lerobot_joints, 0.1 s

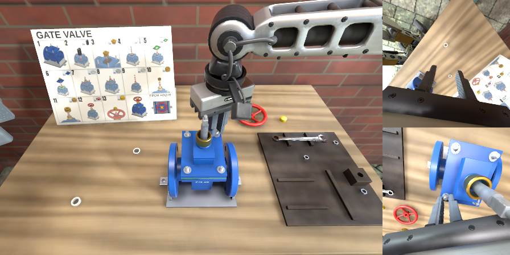R joints 100 26 -100 107 -83 82 -125, 394 -57 158, 0 0 -100, -41 91 0, 12. L joints 145 73 -122 129 -65 97 -7, 301 284 274, 0 0 -100, 87 50 0, 43. Torso joints 353. Base. Head 0 49. Camera 118 0 476, 66 0 -75, 0 -100 0
{"right_j1.pos": 99.7, "right_j2.pos": 26.0, "right_j3.pos": -99.6, "right_j4.pos": 106.7, "right_j5.pos": -83.1, "right_j6.pos": 82.3, "right_j7.pos": -124.7, "right_grip.pos": 11, "left_j1.pos": 145.4, "left_j2.pos": 73.0, "left_j3.pos": -122.4, "left_j4.pos": 129.4, "left_j5.pos": -65.3, "left_j6.pos": 97.2, "left_j7.pos": -6.6, "left_grip.pos": 39, "t1.pos": 353.3, "forward.pos": 0.0, "left.pos": 0.0, "turn_left.pos": 0.0, "pan.pos": 0.0, "tilt.pos": 48.7}

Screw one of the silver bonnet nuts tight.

{"right_j1.pos": 100.3, "right_j2.pos": 26.0, "right_j3.pos": -100.3, "right_j4.pos": 106.8, "right_j5.pos": -82.7, "right_j6.pos": 81.7, "right_j7.pos": -117.7, "right_grip.pos": 6, "left_j1.pos": 145.4, "left_j2.pos": 73.0, "left_j3.pos": -122.4, "left_j4.pos": 129.5, "left_j5.pos": -65.4, "left_j6.pos": 97.2, "left_j7.pos": -6.6, "left_grip.pos": 39, "t1.pos": 353.4, "forward.pos": 0.0, "left.pos": 0.0, "turn_left.pos": 0.0, "pan.pos": 0.0, "tilt.pos": 48.6}
